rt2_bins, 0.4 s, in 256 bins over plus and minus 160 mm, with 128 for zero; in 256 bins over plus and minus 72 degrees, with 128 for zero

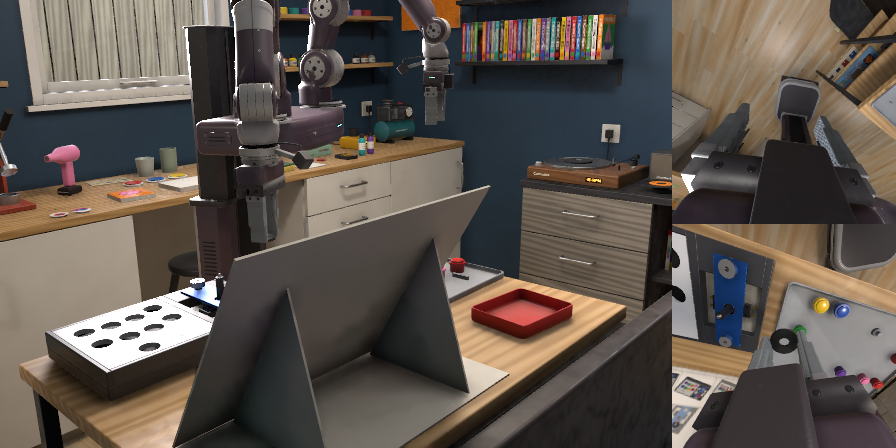R 230 -549 962, 1 0 -100, -3 100 0, 36. L 379 190 1087, 0 0 -100, 0 -100 0, 94. Base. Camera 736 -1547 1263, -34 91 -25, 94 34 -3

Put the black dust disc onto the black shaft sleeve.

0 104 66 130 128 128 128 183 128 128 128 128 128 128 0 128 128 128
